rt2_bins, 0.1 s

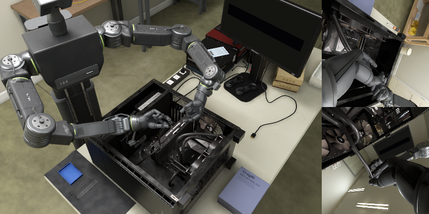R 530 195 334, 87 40 28, -37 92 -15, 2, tips 12 29 106, 20 40 105, 6 46 107, -8 37 47, -18 35 42. L 546 262 356, -7 -99 -7, -39 -4 92, 18, tips 13 -18 104, 12 -61 105, 5 -36 62, -8 -34 55, -18 -33 50. Base. Camera 1099 -192 1169, -58 36 -73, 55 83 -2

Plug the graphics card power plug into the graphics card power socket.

0 128 128 128 128 128 128 255 128 128 128 128 128 128 128 128 128 128 128 128 128 128 128 128 126 129 128 118 122 196 128 128 128 128 128 128 128 128 128 128 128 128 128 128 128 128 128 128
